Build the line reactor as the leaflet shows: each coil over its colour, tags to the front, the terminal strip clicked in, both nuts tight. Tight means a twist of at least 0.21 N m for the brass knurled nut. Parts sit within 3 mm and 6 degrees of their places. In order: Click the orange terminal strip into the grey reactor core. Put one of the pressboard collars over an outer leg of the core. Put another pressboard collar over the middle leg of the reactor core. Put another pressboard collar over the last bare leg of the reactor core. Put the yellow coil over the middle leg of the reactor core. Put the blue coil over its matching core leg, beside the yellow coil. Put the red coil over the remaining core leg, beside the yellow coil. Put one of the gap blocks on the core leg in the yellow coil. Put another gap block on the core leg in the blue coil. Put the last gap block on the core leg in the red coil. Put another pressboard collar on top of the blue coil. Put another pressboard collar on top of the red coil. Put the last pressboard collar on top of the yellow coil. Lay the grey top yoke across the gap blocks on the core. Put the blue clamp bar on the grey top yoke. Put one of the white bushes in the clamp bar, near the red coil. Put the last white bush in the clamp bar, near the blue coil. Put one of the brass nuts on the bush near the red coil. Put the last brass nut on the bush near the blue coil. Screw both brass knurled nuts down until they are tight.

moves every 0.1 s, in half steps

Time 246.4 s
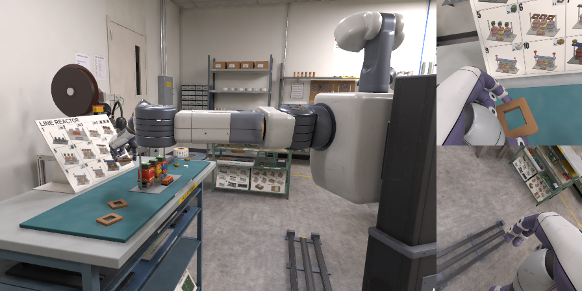C510 R659522564500600501471499596066t515506625i524587626m506587626r491540566l479539560e729511500 L413556505500592538599495512034t515489624i515424625m507455563r490458556l478458551e464515410

L577462581506528505500e498480533
L577464581507526504500
L577474581506526505500
L573494580507526504500
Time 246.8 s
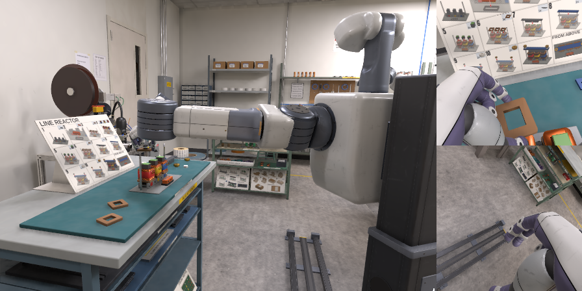C510 R659522564500600501471499596066t515506625i524587626m506587626r491540566l479539560e729511500 L428550521504591542600498494034t514488624i515424625m507455563r490457556l478458551e463512417

L567518572507526504500
L547540549506522502500
L524548524504516501500
L508536507
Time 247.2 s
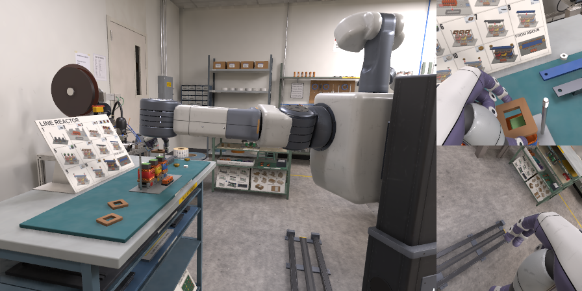C510 R659522564500600501471499596066t515506625i524587626m506587626r491540566l479539560e729511500 L438555532508589544598501480034t514488624i515424625m507455563r490457556l478458551e463512422

hold
L500500500502500501500
hold
Lt502489499
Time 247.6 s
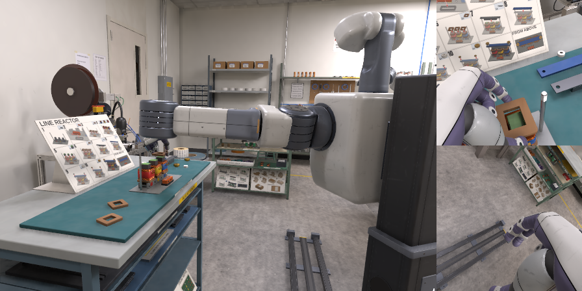C510 R659522564500600501470499596066t515506625i524587626m506587626r491540566l479539560e729511500 L438557532509589545598501479034t514488624i515424625m507455563r490457556l478458551e463512422

hold
hold
L498502499503500500500
L498504499506498500500
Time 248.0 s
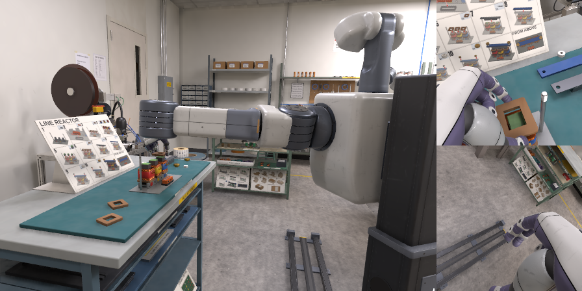C510 R659522564500600501471499596066t515506625i524587626m506587626r491540566l479539560e729511500 L438557532509589545598501479034t515488624i515424625m507455563r490457556l478458551e463512421

L498504499506498500500
L500504500504498498500
L500504500503498500500
L500506500
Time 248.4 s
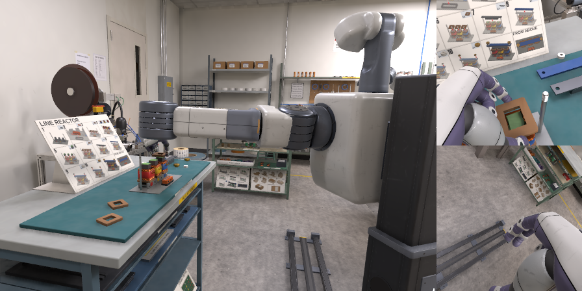C510 R659522564500600501471499596066t515506625i524587626m506587626r491540566l479539560e729511500 L438558532509587548598501480034t515488624i515424625m507455563r490457556l478458551e463513421

L500510500
L500510500
L500512500
L500510500
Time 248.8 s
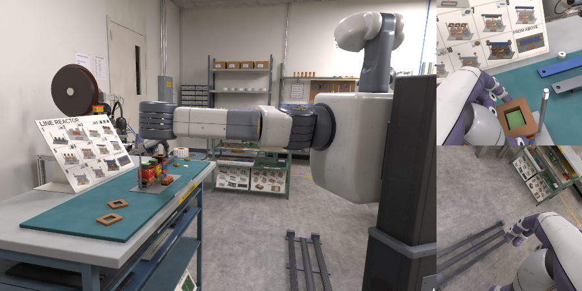C510 R659522564500600501471499596066t515506625i524587626m506587626r491540566l479539560e729511500 L438560532508587548598502480034t515488624i515424625m507455563r490457556l478458551e463513421

L500512500
L499512502
L498512499
L500510500
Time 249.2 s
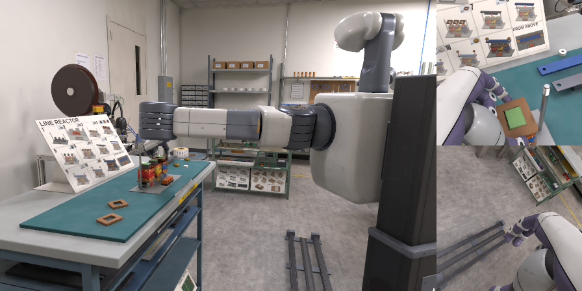C510 R659522564500600501471499596066t515506625i524587626m506587626r491540566l479539560e729511500 L438562532508587548598502480034t515488624i515424625m507455563r490457556l478458551e463514421

L500510500t499489499
L500510500
L500510500
hold
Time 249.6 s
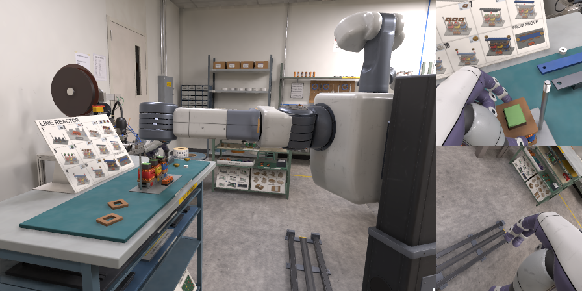C510 R659522564500600501471499596066t515506625i524587626m506587626r491540566l479539560e729511500 L438564532508587548598502480034t514488624i515424625m507455563r490457556l478458551e463514421

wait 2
Lt500495500i501506499
Lt499500500i500501500
Lt500502500i500498500
Lt500504500i500496500
Lt500508500i500489500m500501503r500501502l500501501
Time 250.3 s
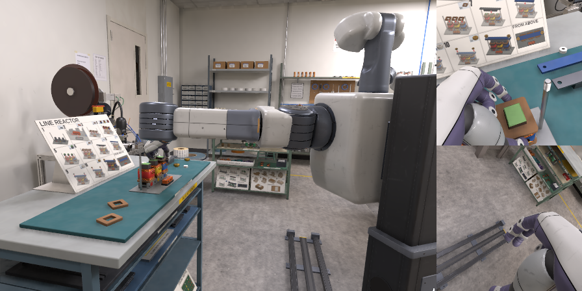C510 R659522564500600501471499596066t515506625i524587626m506587626r491540566l479539560e729511500 L438564532508587548598502480037t514491624i515421625m507455563r490457556l478458551e463514421

Lt500506500m500501506r500503503l501503503
Lt501501500i500494500m500500506r500502506l500501506
Li500499500m500500506r500501504l501501506
Lm500500505r500500503l501500509
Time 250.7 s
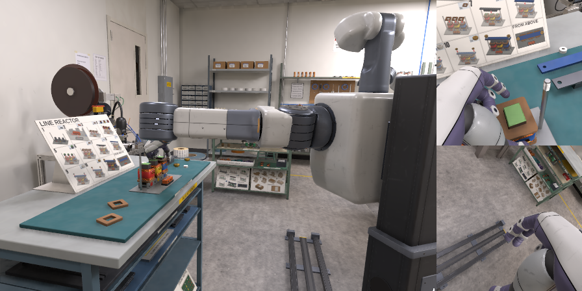C510 R659522564500600501471499596066t515506625i524587626m506587626r491540566l479539560e729511500 L438564532508587548598502480046t515495624i515412626m507456570r490460562l478460556e463514421

Lt500499500r500500502l501501507
L501488498498504499500r500500502l500500505
L507464495496510499500r500500502
L525440487490522502500m500500501r500500502l500500501
